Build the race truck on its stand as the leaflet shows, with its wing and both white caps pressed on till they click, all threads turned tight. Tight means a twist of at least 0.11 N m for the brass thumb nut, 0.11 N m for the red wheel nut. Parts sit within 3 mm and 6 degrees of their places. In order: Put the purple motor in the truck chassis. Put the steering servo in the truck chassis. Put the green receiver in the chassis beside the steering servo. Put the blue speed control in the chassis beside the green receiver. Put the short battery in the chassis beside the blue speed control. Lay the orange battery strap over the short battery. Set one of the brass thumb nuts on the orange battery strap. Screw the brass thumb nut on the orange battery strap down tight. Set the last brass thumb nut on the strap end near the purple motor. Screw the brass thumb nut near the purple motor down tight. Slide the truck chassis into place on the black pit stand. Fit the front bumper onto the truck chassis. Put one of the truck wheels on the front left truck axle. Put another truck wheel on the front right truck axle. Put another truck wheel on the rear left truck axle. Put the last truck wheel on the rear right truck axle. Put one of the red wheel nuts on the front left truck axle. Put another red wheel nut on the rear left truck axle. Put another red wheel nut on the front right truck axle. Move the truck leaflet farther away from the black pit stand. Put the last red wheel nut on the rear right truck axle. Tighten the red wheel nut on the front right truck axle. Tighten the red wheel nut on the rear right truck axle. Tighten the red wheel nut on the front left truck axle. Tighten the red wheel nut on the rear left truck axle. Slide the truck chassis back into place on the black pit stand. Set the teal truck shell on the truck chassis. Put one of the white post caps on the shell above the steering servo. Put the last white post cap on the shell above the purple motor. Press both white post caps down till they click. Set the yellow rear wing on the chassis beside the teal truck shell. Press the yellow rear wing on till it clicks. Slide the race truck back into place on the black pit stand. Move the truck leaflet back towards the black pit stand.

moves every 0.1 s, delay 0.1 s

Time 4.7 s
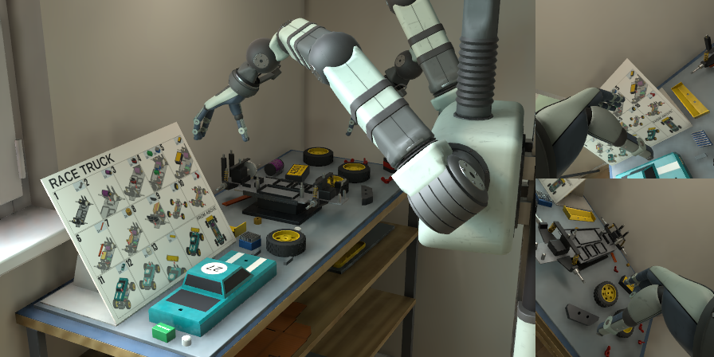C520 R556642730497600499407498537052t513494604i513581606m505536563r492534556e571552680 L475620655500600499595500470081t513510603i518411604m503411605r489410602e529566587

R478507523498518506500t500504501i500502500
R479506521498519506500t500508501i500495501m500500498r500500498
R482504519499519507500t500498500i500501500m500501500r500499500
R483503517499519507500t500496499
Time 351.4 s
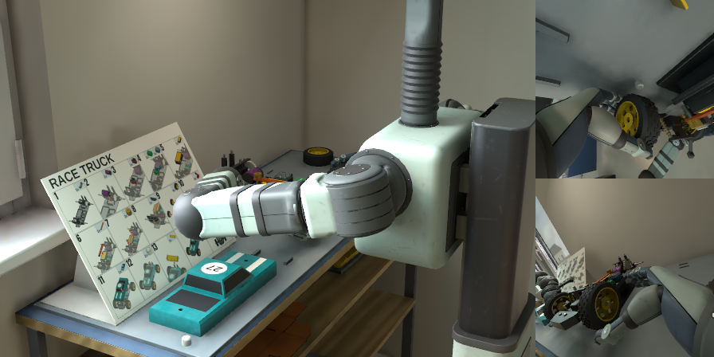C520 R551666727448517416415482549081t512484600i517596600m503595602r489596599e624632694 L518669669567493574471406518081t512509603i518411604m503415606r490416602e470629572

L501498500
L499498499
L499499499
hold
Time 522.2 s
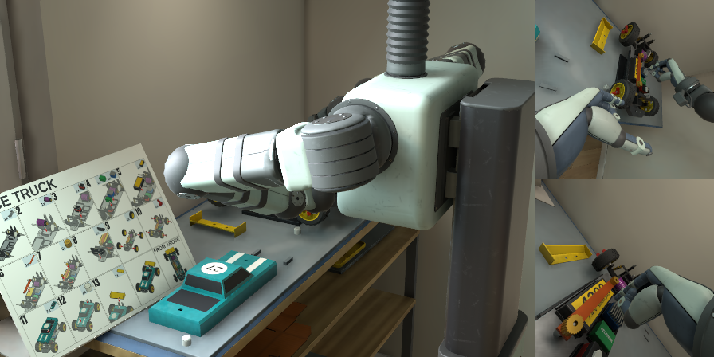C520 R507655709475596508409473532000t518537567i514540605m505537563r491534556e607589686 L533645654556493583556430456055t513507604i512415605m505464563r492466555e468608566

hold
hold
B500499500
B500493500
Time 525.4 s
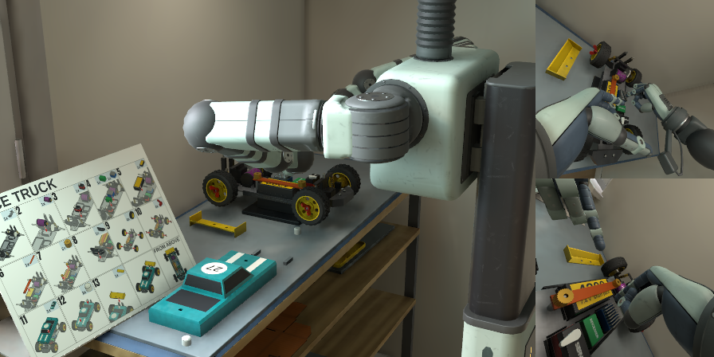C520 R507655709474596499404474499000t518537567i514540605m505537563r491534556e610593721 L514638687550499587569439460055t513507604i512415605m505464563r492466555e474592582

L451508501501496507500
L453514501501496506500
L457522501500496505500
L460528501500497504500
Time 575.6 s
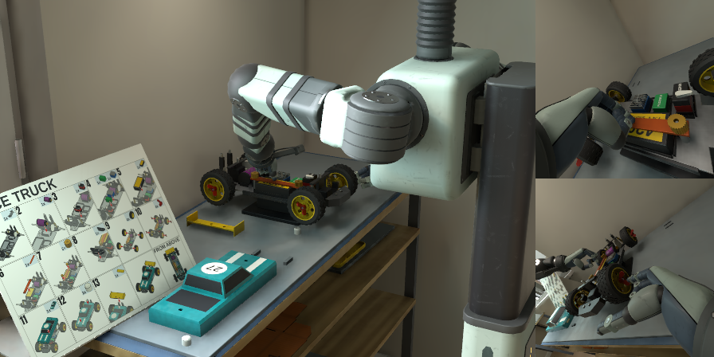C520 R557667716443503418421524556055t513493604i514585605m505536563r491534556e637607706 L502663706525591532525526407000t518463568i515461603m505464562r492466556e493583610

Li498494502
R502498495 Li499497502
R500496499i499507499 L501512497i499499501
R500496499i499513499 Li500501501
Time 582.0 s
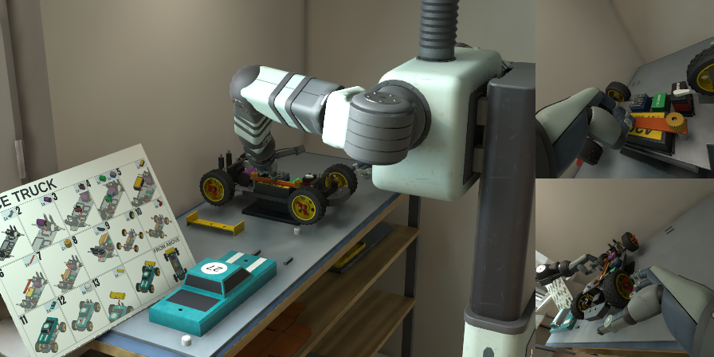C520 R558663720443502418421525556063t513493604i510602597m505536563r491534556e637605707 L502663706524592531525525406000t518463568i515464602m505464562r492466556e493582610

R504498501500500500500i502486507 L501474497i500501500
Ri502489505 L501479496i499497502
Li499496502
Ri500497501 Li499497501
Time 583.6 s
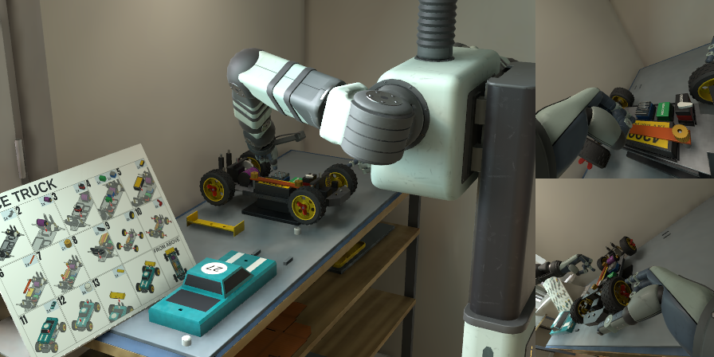C520 R556657723442502418422526556055t513493604i513586605m505536563r491534556e635599709 L502655705525592530525524406000t518463568i515463604m505464562r492466556e492576609

R479475509499502497500e494484507
R472478513499502496500e491488508
R464481517499503495500
R458486520499504494500
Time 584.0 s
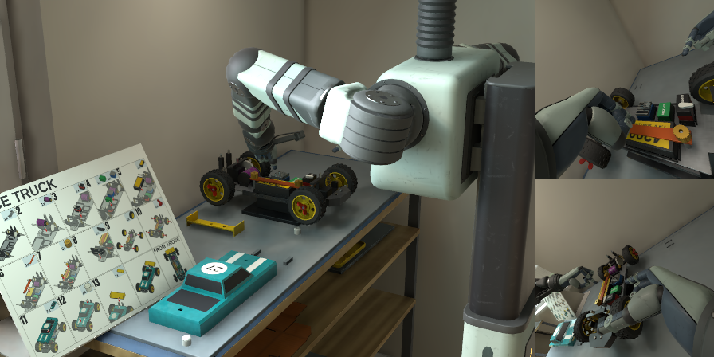C520 R546648728440504420424531558055t513493604i513586605m505536563r491534556e630593713 L502655705525592530525524406000t518463568i515463604m505464562r492466556e492576609

R456491522499505494500
R457496522499505493500
R457500521499504493500
R457503521499504493500
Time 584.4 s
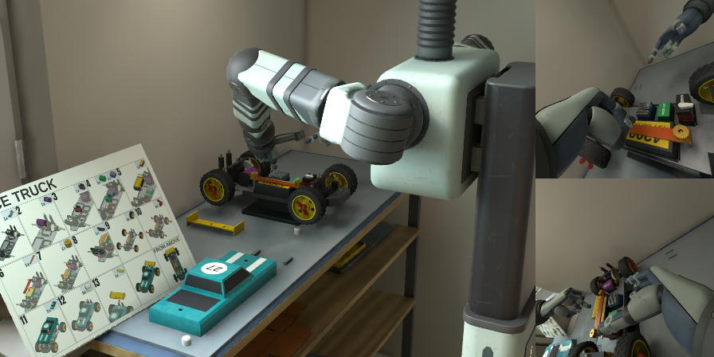C520 R527646738436508424432539561055t513493604i513586605m505536563r491534556e613590720 L502655705525592530525524406000t518463568i515463604m505464562r492466556e492576609

R459508520498505494500
R461516519499504495500
R466524517499503495500
R474527511
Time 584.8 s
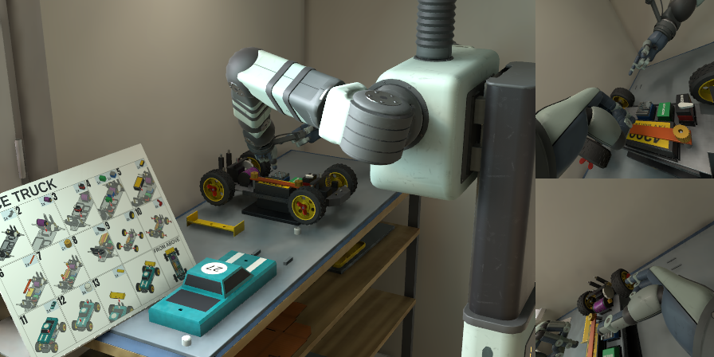C520 R511650746433511426438545564055t513493604i513586605m505536563r491534556e599593722 L502655705525592530525524406000t518463568i515463604m505464562r492466556e492576609

R483523507500502499500
R493514503
R499504500
hold
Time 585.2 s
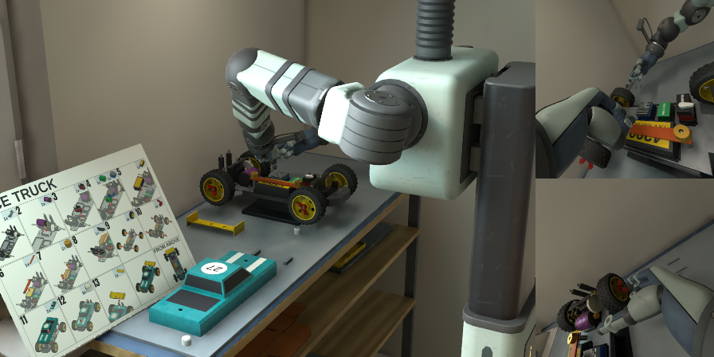C520 R503660750432513428440548564055t513493604i513586605m505536563r491534556e587606720 L502655705525592530525524406000t518463568i515463604m505464562r492466556e492576609

hold
R497498491500501499500 L500510499
R494498485 L500520498
R492497483 L501522498
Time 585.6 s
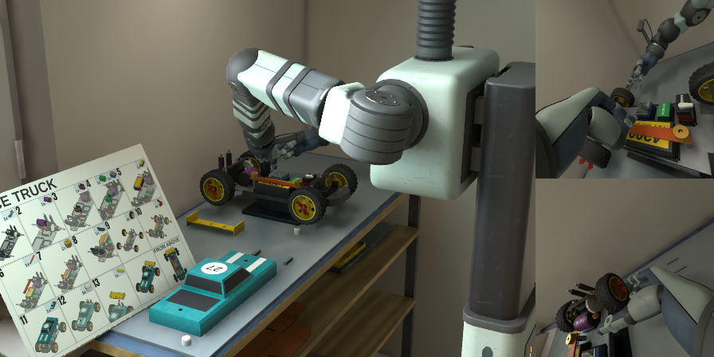C520 R502660748432513428441548565055t513493604i513586605m505536563r491534556e588603721 L502658705525592530525524406000t518463568i515463604m505464562r492466556e492579610

R493498486 L501516498
R493498493 L501513499
R493498499 L501511499
R492500503 L501512497
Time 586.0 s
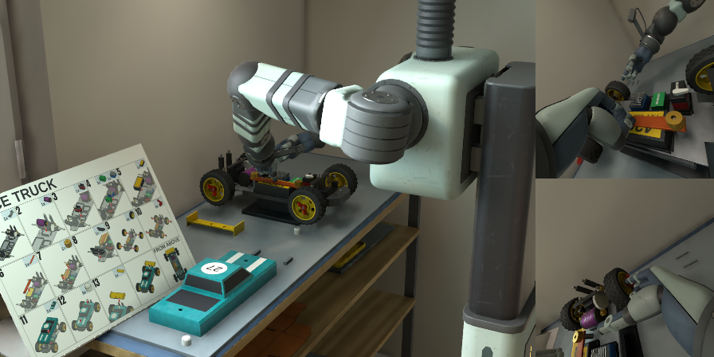C520 R499660745432513428441548565055t513493604i513586605m505536563r491534556e586602721 L502663705525592532525525407000t518464568i515464603m505464562r492466556e493583611

R492503504 L501512497
R493506504 Li499497501
R494508502 Li499496501
R497510500i501504499
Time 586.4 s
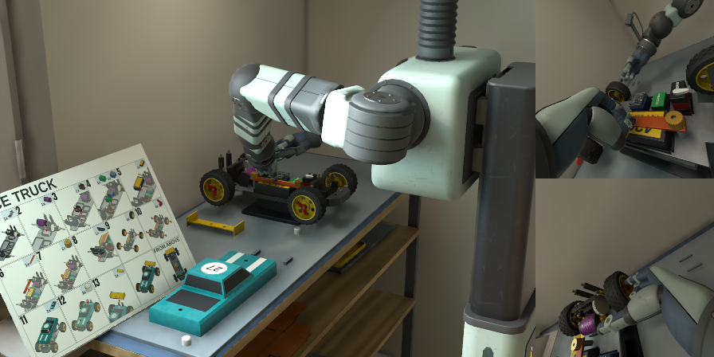C520 R497661746432513428441548565054t513493604i512582606m505536563r491534556e584605720 L502663705524591532525526407000t518464568i515464603m505464562r492466556e493583611

R500511499i500505499 Li499495502
R503511498500500499500
R505509497i498504499 Li499494502
R508507495 Li499493502
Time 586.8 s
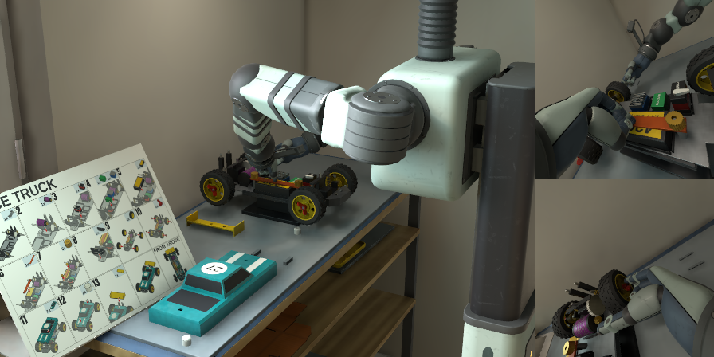C520 R496665746432513428441547565055t513493604i515585605m505536563r491534556e582610718 L502663705525591532526526407000t518463568i515464603m505464562r492466556e493583611

R510505494i497502499
R510502494
R510500495i496497501 Li498491503
R509497495i496494502
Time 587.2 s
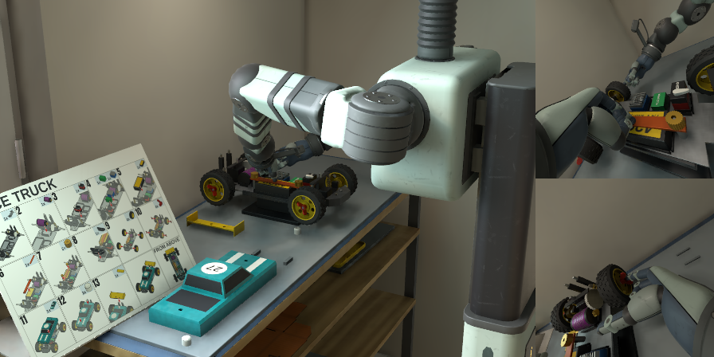C520 R499665744431513428441547565059t513493604i516592603m505536563r491534556e585607719 L502663705525591532525526407000t518464568i515464603m505464562r492466556e493583611

R508495496i495492502
R505492497i495491503 Li498489503
R503492497i495489503 Li498487503
R499492499i495491502
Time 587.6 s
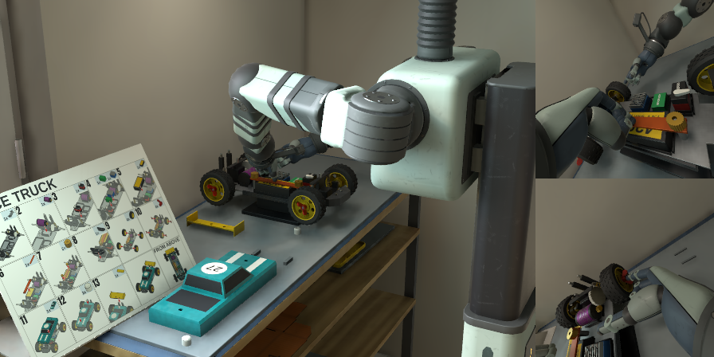C520 R501662743431514429441547566057t513493604i514590604m505536563r491534556e588602721 L502663705525591532525526407000t518463568i515464603m505464562r492466556e493583611

R496493502i498495501
R493494505i501502500 Li498488503
R491497505
R491500505i502503500 Li497487503
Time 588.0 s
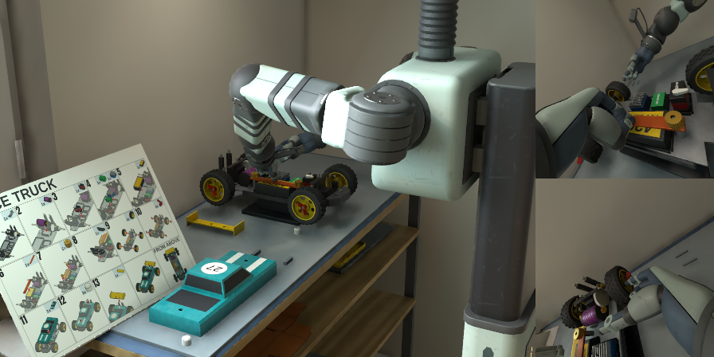C520 R500659744432514428441548565054t513493604i511584605m505536563r491534556e586602721 L502663705525591532525526407000t518463568i515463604m505464562r492466556e493583611

R491503504
R493505504 Li497486503
R494508503
R497510501 Li497485503
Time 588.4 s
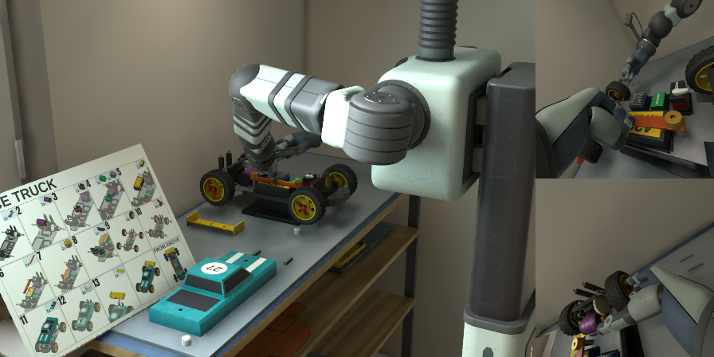C520 R497661746432514428441548565054t513493604i513582606m505536563r491534556e583606719 L502663705525591532525526407000t518463568i515462604m505464562r492466556e493583611

R499511500i500505498
R502511499i499506498 Li497484503
R504511497
R507510495i497505498
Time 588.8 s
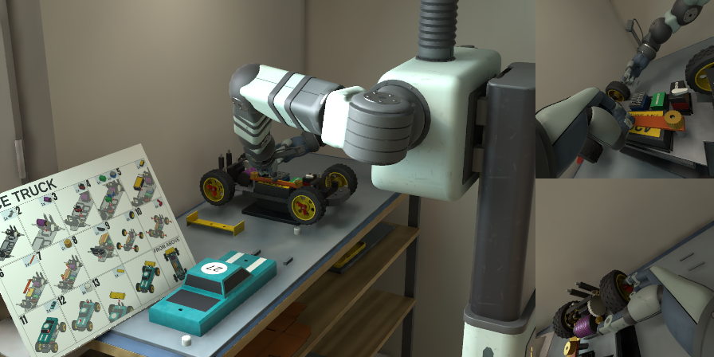C520 R496664746431514428441547565054t513493604i515583606m505536563r491534556e582609718 L502663705525591532525526407000t518463568i515462604m505464562r492466556e493583611

R509507495
R510503494 Li497483503
R510501494i496499500
R510498495i495496501
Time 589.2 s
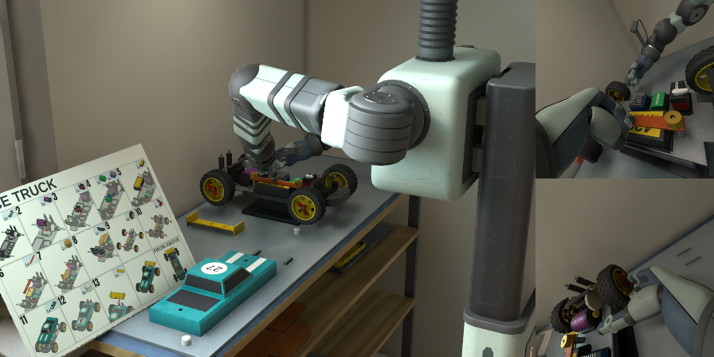C520 R499665744431514428441547566059t513493604i516592603m505536563r491534556e585607719 L502663705525591532525526407000t518463568i515462604m505464562r492466556e493583611

R508495495i495493502
R506494496i495491503
R504493497i494489503
R500493499i494490502
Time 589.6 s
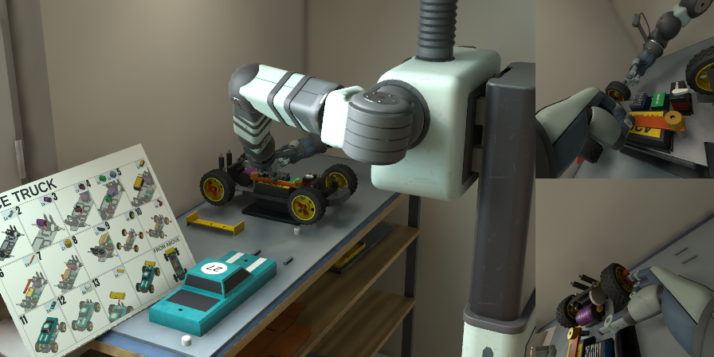C520 R501662743431514429441547566058t513493604i514590603m505536563r491534556e588602721 L502663705525591532525526407000t518463568i515462604m505464562r492466556e493583611

R496493501i497493502
R493494504i502502500 Li497484503
R492496505i503505499 Li497484503
R491499505 Li497484503
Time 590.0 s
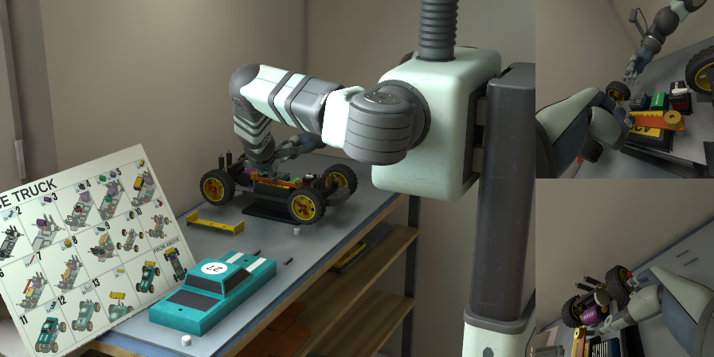C520 R500660743432514428441548565054t513493604i511582606m505536563r491534556e587601721 L502663705525591532525526407000t518463568i515461604m505464562r492466556e493583611

R491502505 Li497484503
R493506505 Li497484503
R494507503 Li497484503
R496510502i500504499 Li497484503
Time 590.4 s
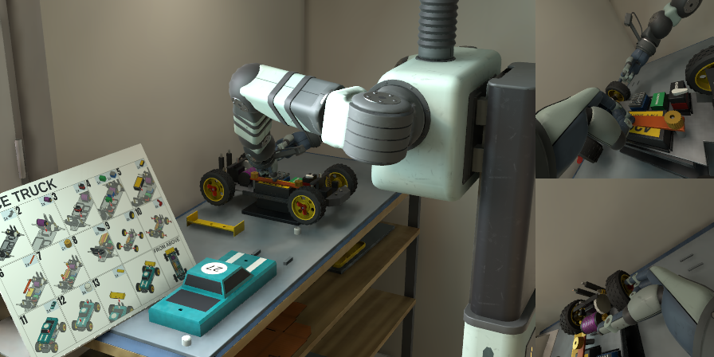C520 R497660745432514428441548565053t513493604i513581606m505536563r491534556e583605720 L502663705525591532525526407000t518463568i515461604m505464562r492466556e493583611

R498511500 Li497484503
R501512499i499506498
R504511498
R506510496i497504498
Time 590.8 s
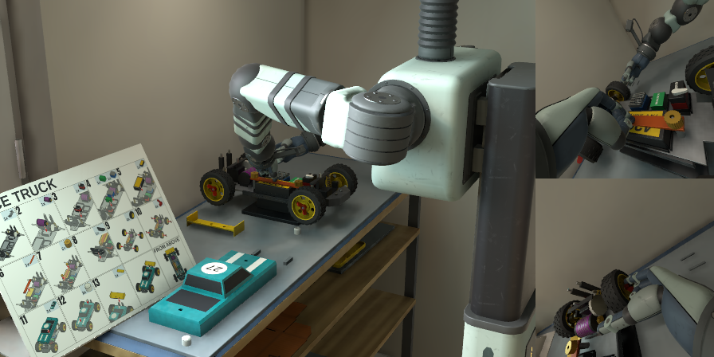C520 R496664745432514428441547565055t513493604i515585605m505536563r491534556e582609718 L502663705525591532525526407000t518463568i515461604m505464562r492466556e493583611

R508508495
R510504494i496500499 Li497484503
R510501494i496499500 Li497484503
R510498494i495497501 Li497484503
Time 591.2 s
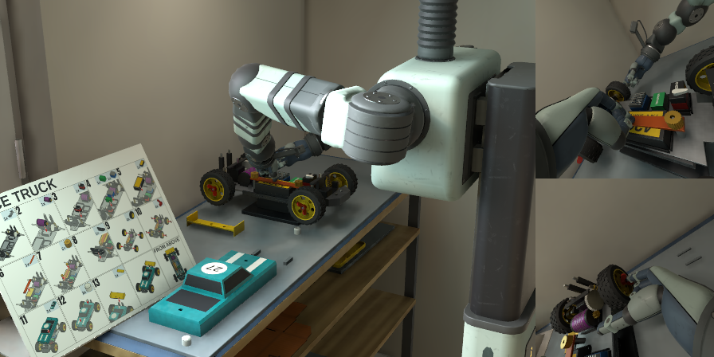C520 R499665744431514429441547566058t513493604i515591603m505536563r491534556e585607719 L502663705525591532525526407000t518463568i515461604m505464562r492466556e493583611

R509497494i495494502 Li497484503
R506498496i495490503 Li497484503
Ri495489503
R502502498i495488503
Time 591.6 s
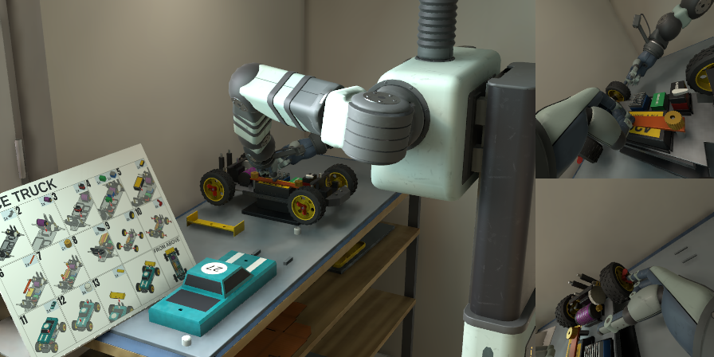C520 R501663743431514429441547566059t513493604i514592603m505536563r491534556e587604720 L502663705525591532525526407000t518463568i515461604m505464562r492466556e493583611

Ri495487503
R503502496i495487503 Li497484503
R503500496i495489502
R503496495
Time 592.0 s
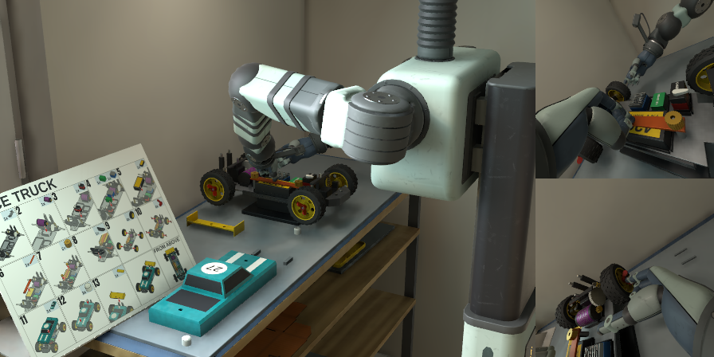C520 R501663743431514429441546566056t513493604i514587604m505536563r491534556e587604720 L502663705525591532525526407000t518463568i515461604m505464562r492466556e493583611

R501493496i495489502 Li497484503
R498492498 Li497484503
R496492499i497488502 Li497484503
R495493500i499488502
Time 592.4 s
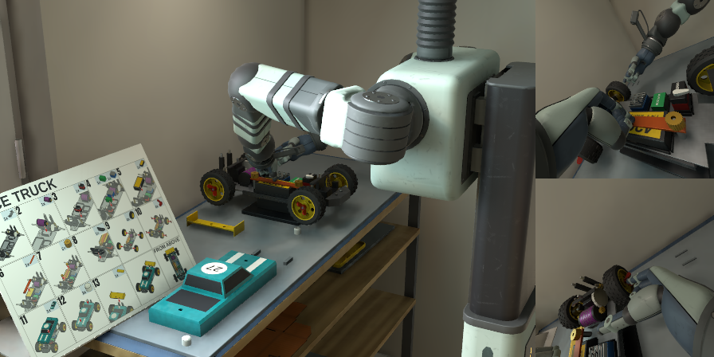C520 R500661744431514429442548566056t513493604i510587604m505536563r491534556e588601721 L502663705525591532525526407000t518463568i515461604m505464562r492466556e493583610

R496496501i502500500
Ri502508498
Ri503510498
Ri502509498
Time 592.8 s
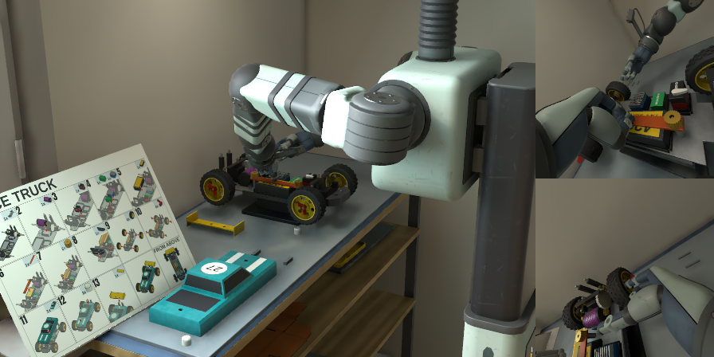C520 R499659744432514428441548565052t513493604i511578607m505536563r491534556e587601721 L502663705525591532525526407000t518463568i514459605m505464562r492466556e493583611

hold
Ri500504499
R499501501
R498502503
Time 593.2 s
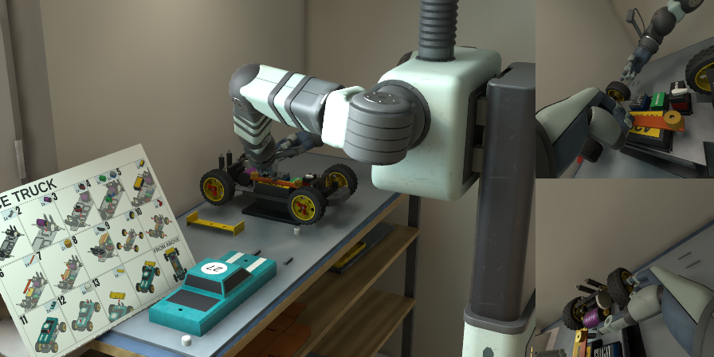C520 R499659744432514428441548565055t513493604i513584605m505536563r491534556e586601721 L502663705525591532525526407000t518463568i514459605m505464562r492466556e493583611

hold
R499502501
hold
hold
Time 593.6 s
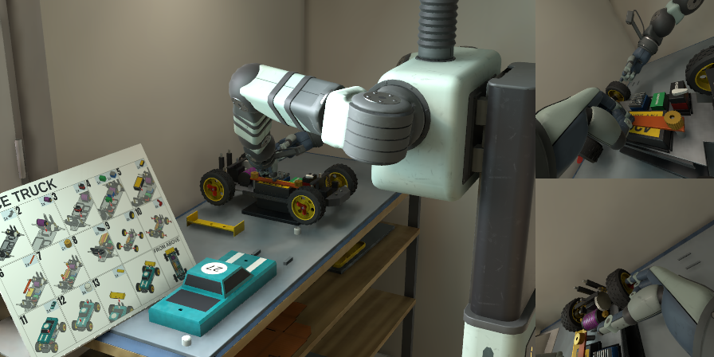C520 R499660744432514428441548565055t513493604i513585605m505536563r491534556e586602721 L502663705525591532525526407000t518463568i514459605m505464562r492466556e493583611

R498501501
R497501503500500501500
R496502503
R496502502
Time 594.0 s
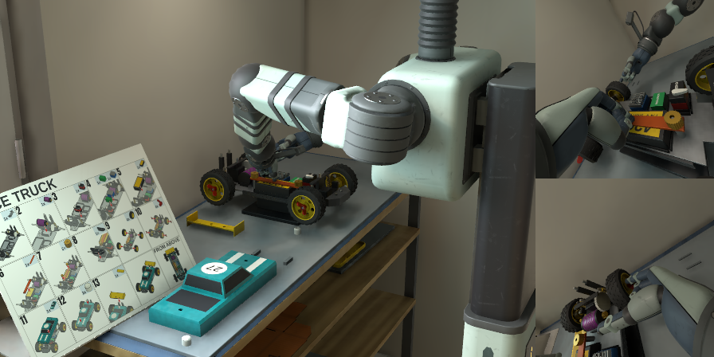C520 R498660745432513428441548565055t513493604i513585605m505536563r491534556e585604720 L502663705525591532525526407000t518463568i514459605m505464562r492466556e493583611

hold
R499501501
hold
hold
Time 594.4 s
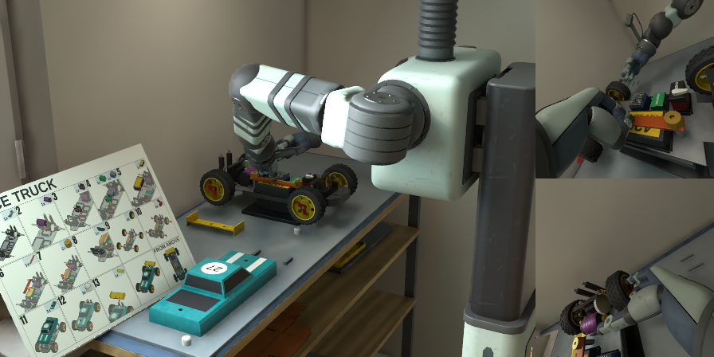C520 R497660745432513428441548565055t513493604i513585605m505536563r491534556e584604720 L502663705525591532525526407000t518463568i514459605m505464562r492466556e493583611

R498501501
R496503502
R496504502
R497504501
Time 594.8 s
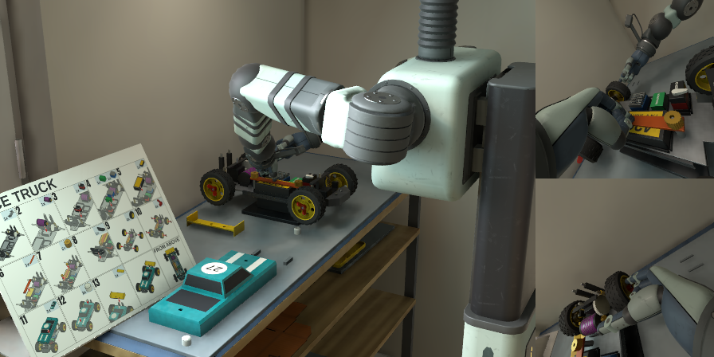C520 R496661746432513428441548565055t513493604i513585605m505536563r491534556e583606719 L502663705525591532525526407000t518463568i514459605m505464562r492466556e493583611

R498503501
hold
hold
hold
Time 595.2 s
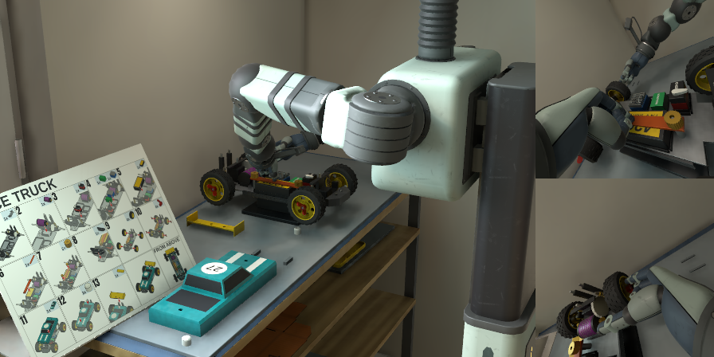C520 R496661746432513428441547565055t513493604i513585605m505536563r491534556e582607719 L502663705525591532525526407000t518463568i514459605m505464562r492466556e493583611

R499504500499499499500
R499508500
R499510500i499502499
R501510499
R503509498
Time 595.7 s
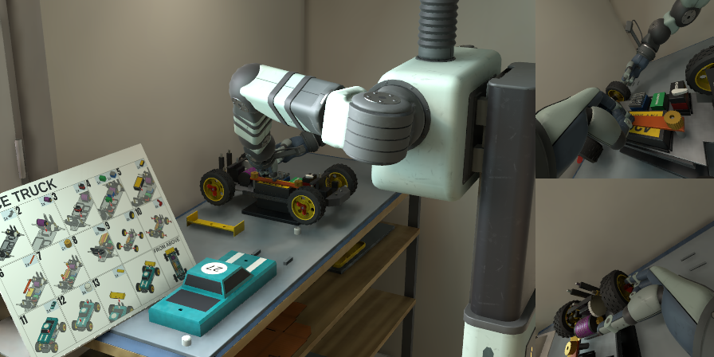C520 R496664746432513428441548564054t513493604i514584606m505536563r491534556e581611717 L502663705525591532525526407000t518463568i514459605m505464562r492466556e493583611

R504508497
R504505497i497504499
hold
R501503499i496502499
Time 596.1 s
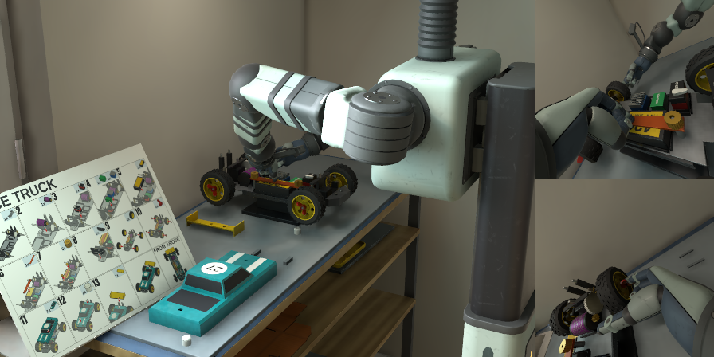C520 R497666745432513428440548565056t513493604i514587605m505536563r491534556e581612717 L502663705525591532525526407000t518463568i514459605m505464562r492466556e493583611

hold
hold
R503504498i497498500
R505505497499501499500
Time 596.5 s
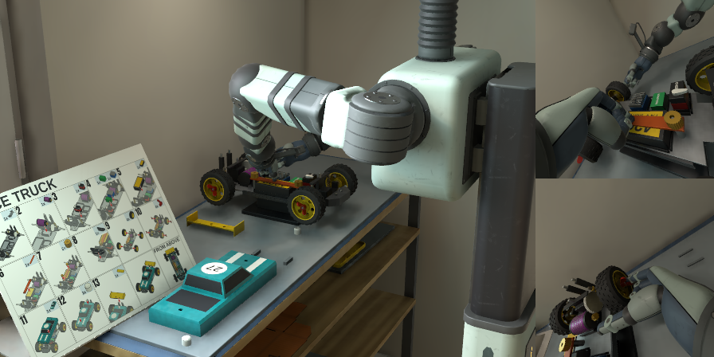C520 R497666745432513428440548565057t513493604i513588604m505536563r491534556e582612717 L502663705525591532525526407000t518463568i514459605m505464562r492466556e493583611

R506504497i497497500
R505501497i498496501
hold
Ri500496502
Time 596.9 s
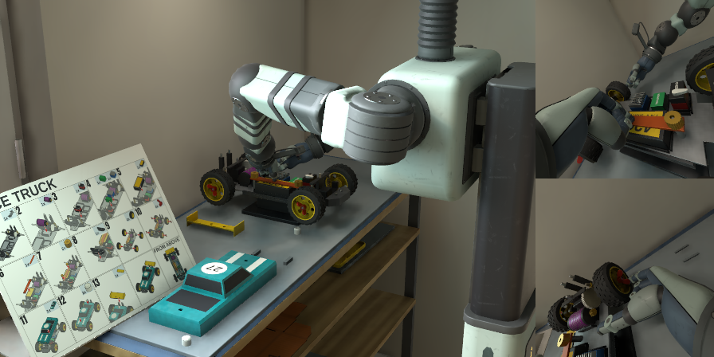C520 R499667744432513428441549565056t513493604i510588604m505536563r491534556e584610718 L502663705525591532525526407000t518463568i514459605m505464562r492466556e493583611

Ri501495502
hold
Ri501495502
Ri501495501
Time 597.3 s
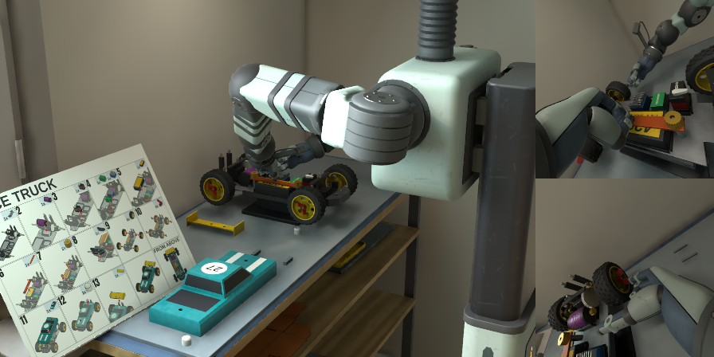C520 R499667744431513428442549565056t513493604i511587604m505536563r491534556e584610718 L502663705525591532525526407000t518463568i514459605m505464562r492466556e493583611

Ri502495501
hold
Ri501497501
hold
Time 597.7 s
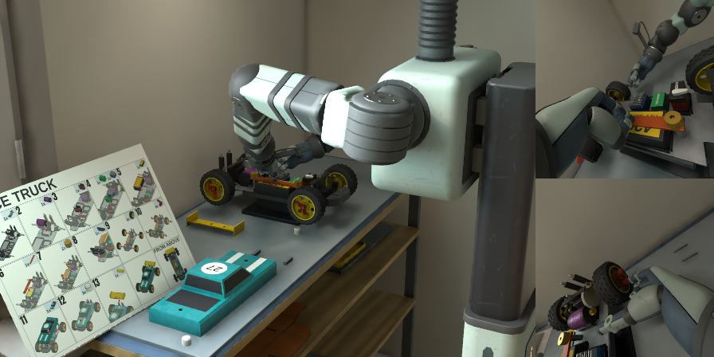C520 R499667744432513428442549565055t513493604i512585605m505536563r491534556e584610718 L502663705525591532525526407000t518463568i514459605m505464562r492466556e493583611

R500500499i501498501
R502499498
R503498497
R503498497i501495501
R502498498i501494501
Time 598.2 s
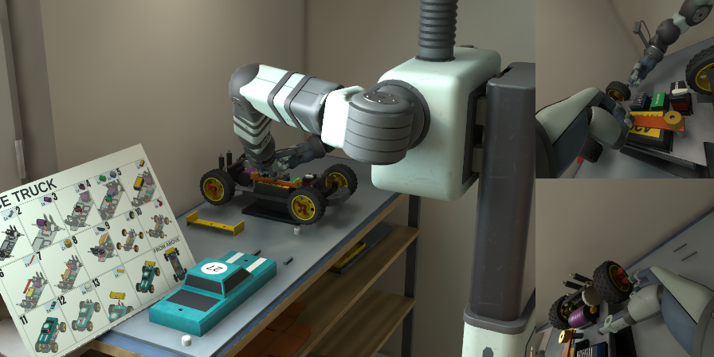C520 R500667744432513428441549565056t513493604i513586605m505536563r491534556e585608719 L502663705525591532525526407000t518463568i514459605m505464562r492466556e493583611

R501499499i500494501
Ri500494501
R500500500i500494501
Ri500494501
